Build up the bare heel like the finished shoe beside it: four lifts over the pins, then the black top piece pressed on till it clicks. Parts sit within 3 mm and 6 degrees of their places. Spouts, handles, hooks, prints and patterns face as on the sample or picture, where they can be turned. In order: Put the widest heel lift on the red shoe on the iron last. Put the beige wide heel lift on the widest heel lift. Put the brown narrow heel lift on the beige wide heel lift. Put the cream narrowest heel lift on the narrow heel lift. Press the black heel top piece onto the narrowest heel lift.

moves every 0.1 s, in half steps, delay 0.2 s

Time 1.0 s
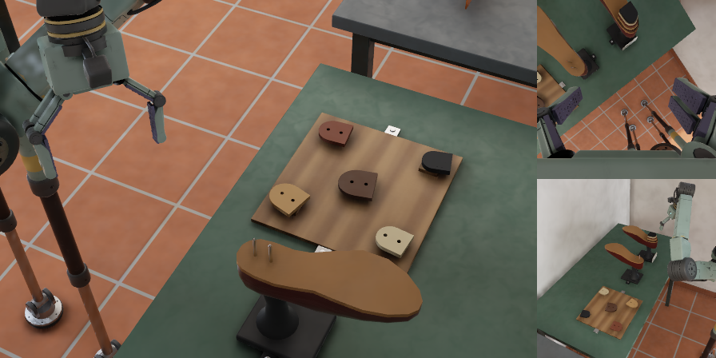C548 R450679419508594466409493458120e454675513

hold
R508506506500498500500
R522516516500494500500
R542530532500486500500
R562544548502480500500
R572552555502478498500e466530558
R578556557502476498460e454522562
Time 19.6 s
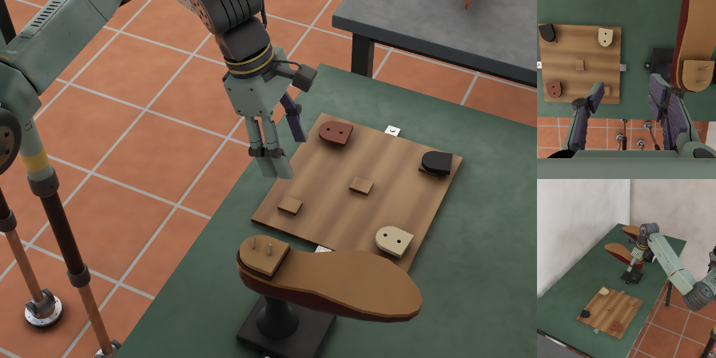C548 R504717459529595486458500409066e440691536

R529554592500498498500
R529554592
R529554592
R529554592502496500500
R529554592
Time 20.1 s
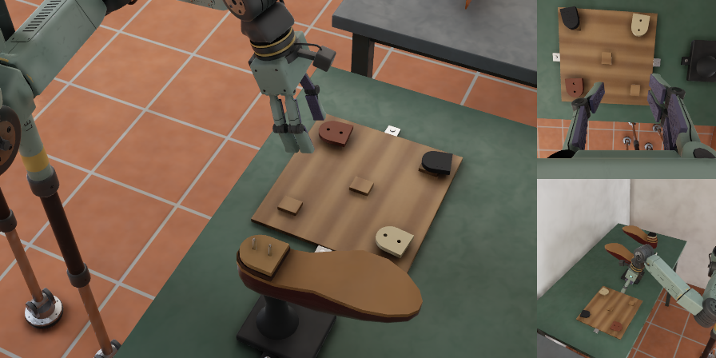C548 R510730481530594486459499409066e429704546

R529556594
R529556592500498498500
R527558584
R523560574500498498500
R516554554
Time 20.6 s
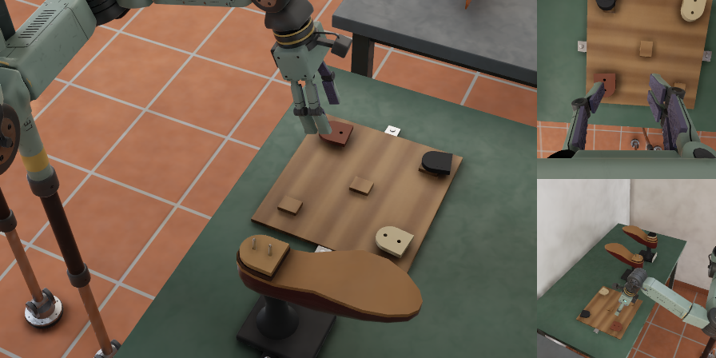C548 R519746508530594487461500408066e421714550

R510544530
R504526512
hold
hold
hold
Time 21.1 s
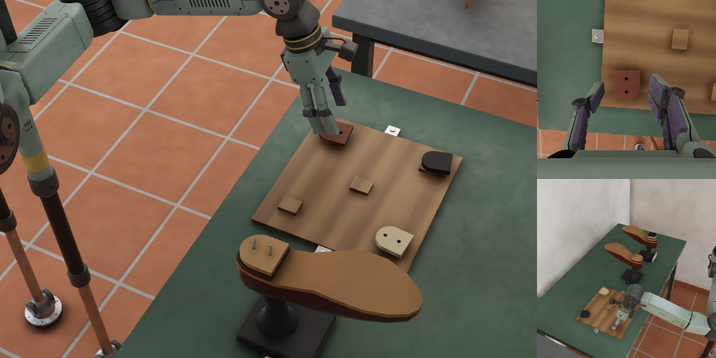C548 R522757518531594487462500408066e419721551

R500510498
R498520498
R498528498
R500528500e500522498
R500526500
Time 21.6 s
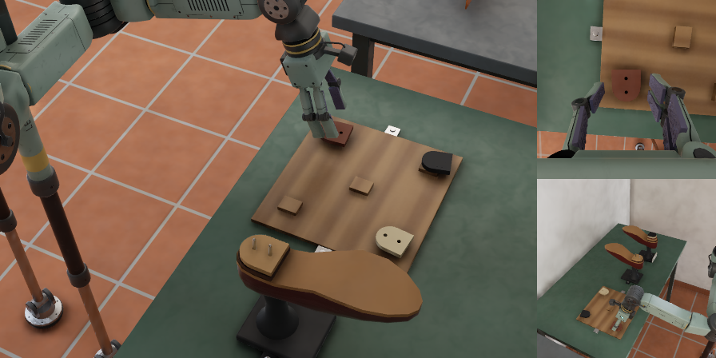C548 R522759517531594487462500408066e418722551

R500520500500500500474
R500512500
R502504500
hold
hold
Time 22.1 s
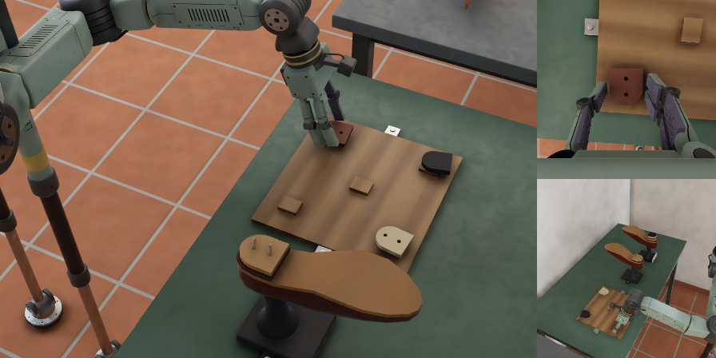C548 R522765517531594487462500408058e418726550

hold
R500480498
R498460496
R494438482
R490426462
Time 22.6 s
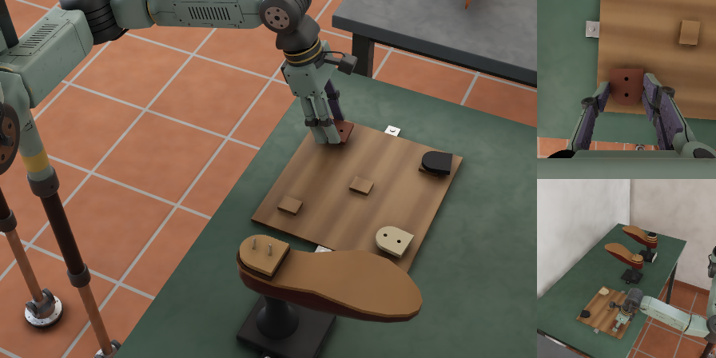C548 R522763517531594487462500408049e418725550

R482426438
R475440422500502502500
R473446414500504500500
R471446410
R471448410498504500500
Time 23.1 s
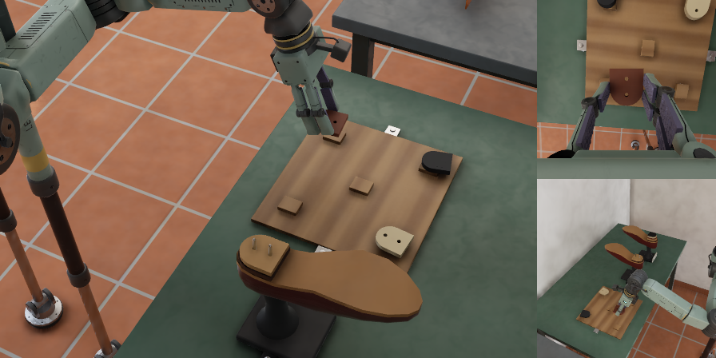C548 R517745503531594487461500408049e421715550

R473448408498504502500
R473450410
R473448410500502502500
R473448410500504500500
R471448410
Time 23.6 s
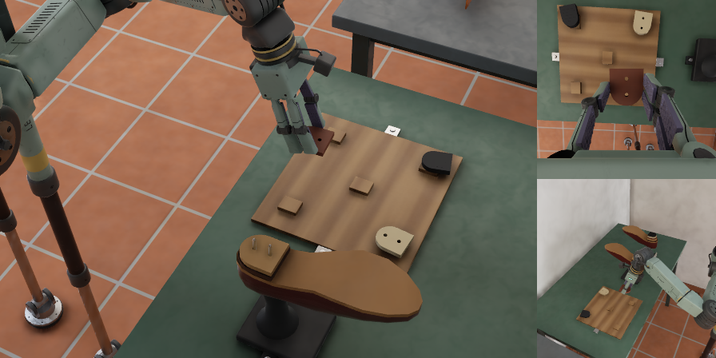C548 R511733482530594486459500409049e428706546

R471450410
R471452408498504500500
R471460406
R471468404
R469478400500502500500e550466446
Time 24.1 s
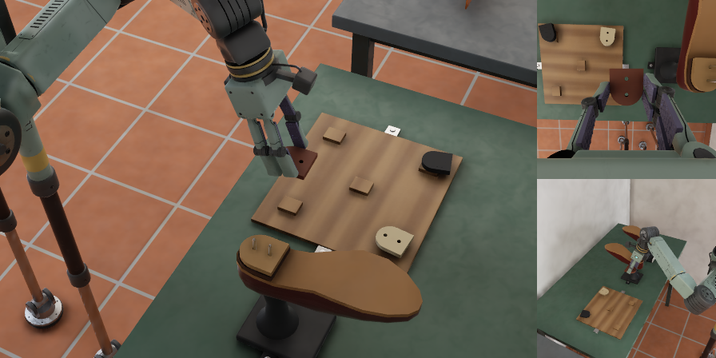C548 R503718456530594486456500410049e438693538

R469490400500504500500
R471500402
R473508410
R480516436498502500500
R488520460
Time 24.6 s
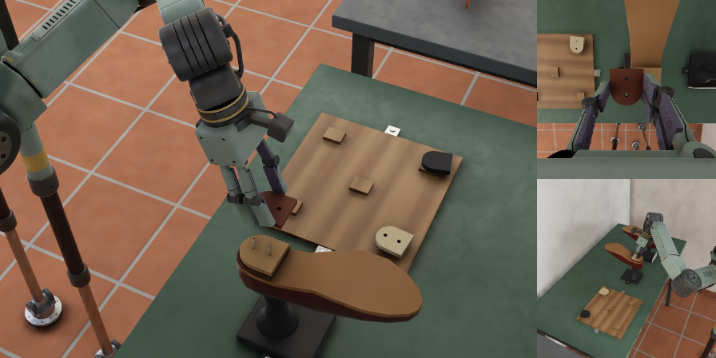C548 R495714433530594485455500411049e450684523

R494512484
R498504494
hold
hold
hold
R500506502
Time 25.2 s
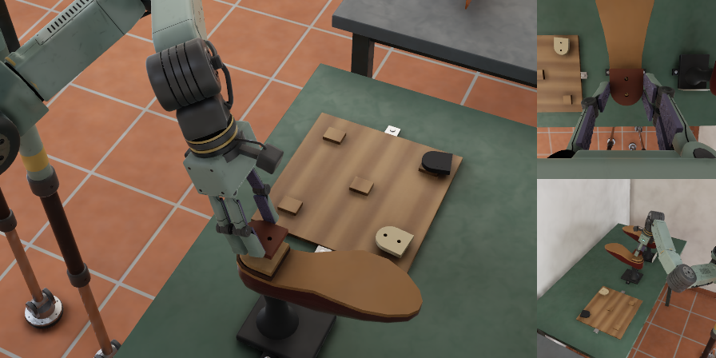C548 R492718423530594484454500411049e454683518

R500512502
R500516502
R500516500
R500518500
R500520500
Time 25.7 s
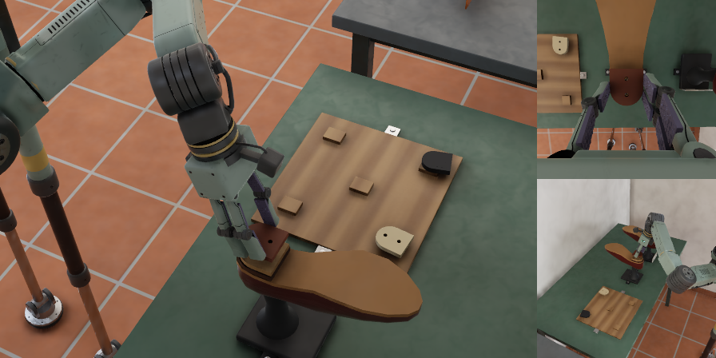C548 R492720423530594484454500411049e454684518

R500520500
R500518500
hold
hold
R500502500500500500510
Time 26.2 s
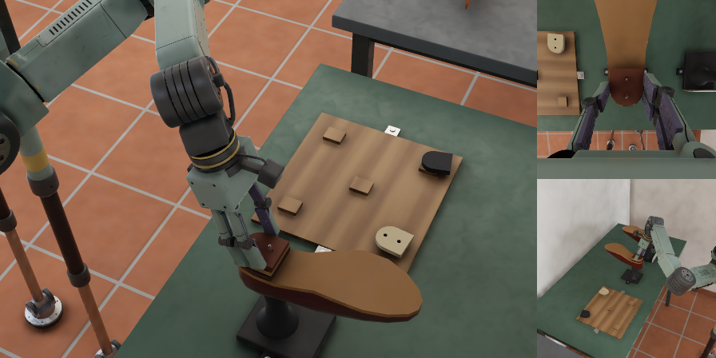C548 R492725423530594484454500411049e455686519

R500502500500500500508
hold
hold
R500498500500502500505
R500480500
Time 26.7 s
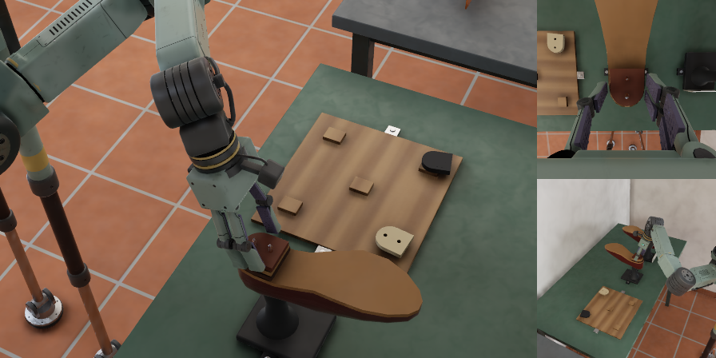C548 R492725423530594484454500411057e455686519

R504460502
R520438514
R542434528
R568456547500502500500
R584488557500506500500
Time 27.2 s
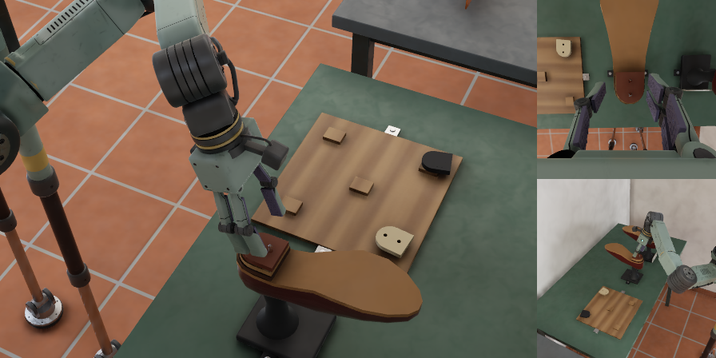C548 R495716425530594484453500412062e454683518

R590518563
R590536561500504498500
R582554557500504498500
R574570551500504498500
R566584546500504498500
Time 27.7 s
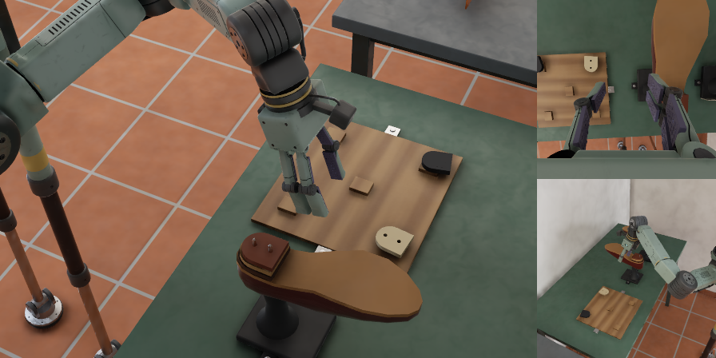C548 R516716439529594483450499413062e453688522

R558590540500504498500
R556592538500504498500
R556594538500504498500
R550590536500504498500
R544588532
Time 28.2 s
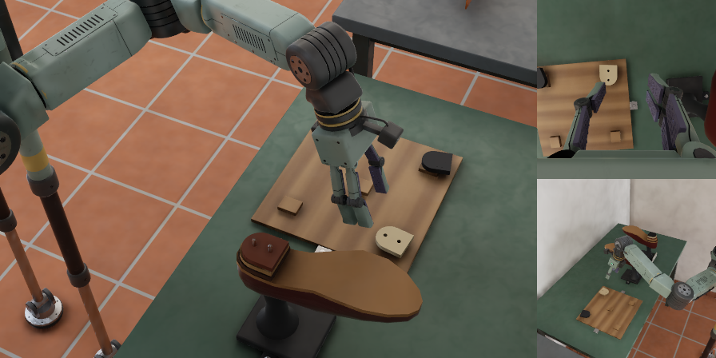C548 R533738451528594481446499416062e455701525

R530568520
R518550510
R506524504
R500508502
hold
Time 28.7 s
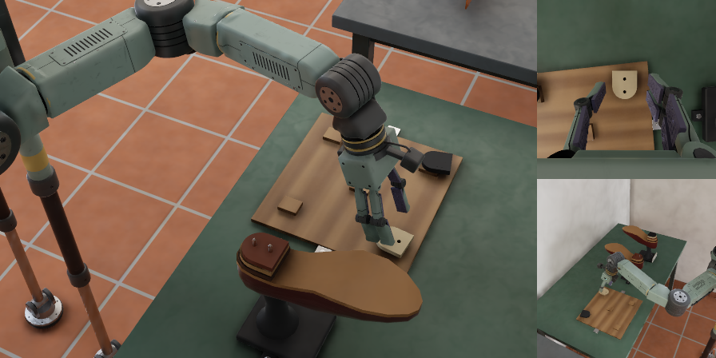C548 R542756456528594481445499416062e455712526

R500500500
R500502500
R500510500
R500520502
R500526502
R500528502
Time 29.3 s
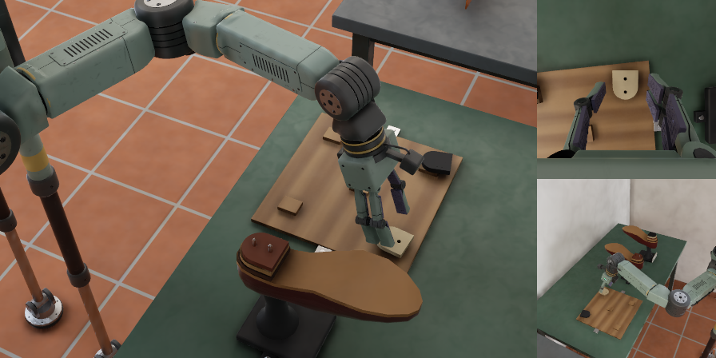C548 R541757457529594481445500416062e455713526

R500524500
R500520500500500500474e502516498
R500512500
R502504500
hold
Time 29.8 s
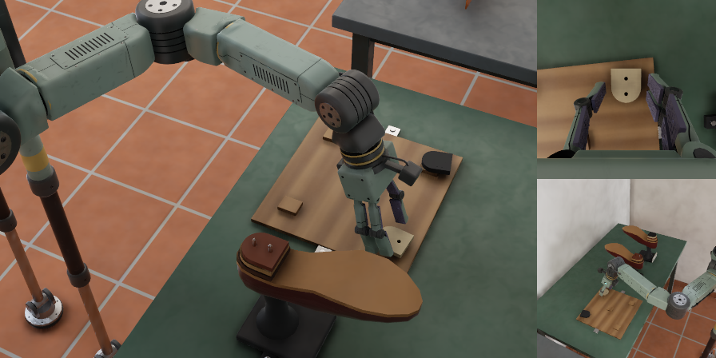C548 R542764457529594481445500416060e455716526

hold
hold
R500482500
R498458498
R488430492500498500500
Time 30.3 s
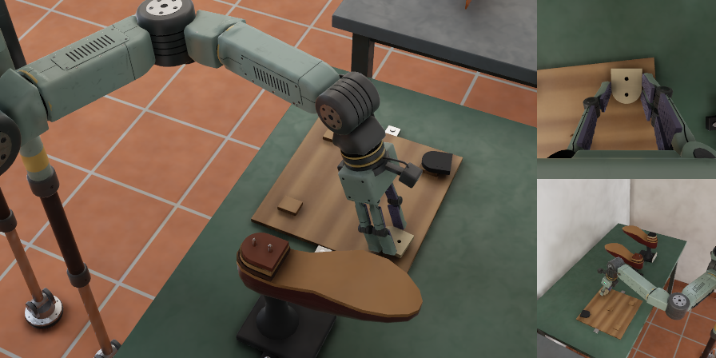C548 R542764457529594481445500416045e455717526

R476414484
R462408474502496500500
R450410464500496502500
R444414460500496502500
R444416460500496500500
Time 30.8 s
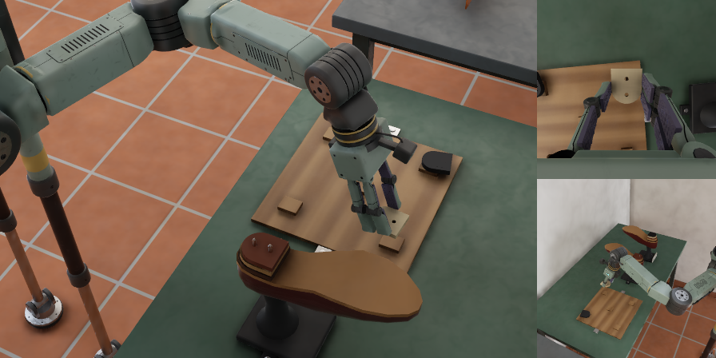C548 R538749455529594481446500416045e455708526

R444418460500496500500
R440420456500496502500
R434426452500496502500
R428436449500496500500
R420454445500496500500
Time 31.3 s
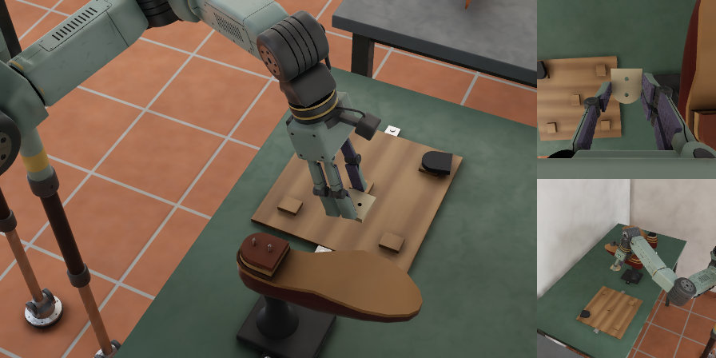C548 R522725443530594483450500413045e453694524

R416472443500496502500e504472482
R416490441
R422506445498498502500
R442516458
R464520474
